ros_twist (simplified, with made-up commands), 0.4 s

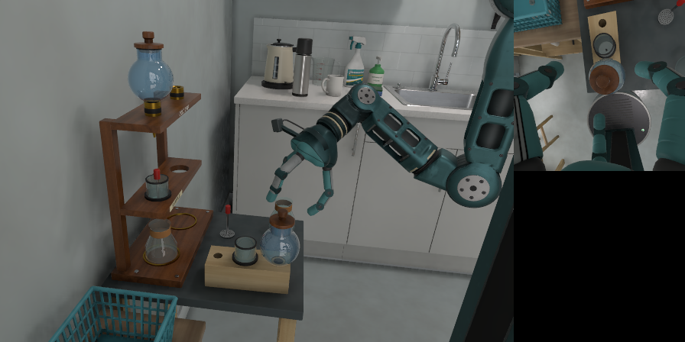R 428 -29 231, 41 7 -91, -60 -73 -32, 99, tips 0 -58 153, 50 29 153, -50 29 153. Camera 493 678 588, 0 -92 -40, -100 -3 5

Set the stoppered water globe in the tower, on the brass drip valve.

twist: {linear: {x: -0.046, y: -0.005, z: -0.029}, angular: {x: -0.22, y: -0.34, z: 0.31}}
gripper: {position: 0.101}
thumb: {thumb_x: 0.000, thumb_y: 0.000, thumb_z: 0.000}
index: {index_x: 0.000, index_y: 0.000, index_z: 0.000}
middle: {middle_x: 0.000, middle_y: 0.000, middle_z: 0.000}
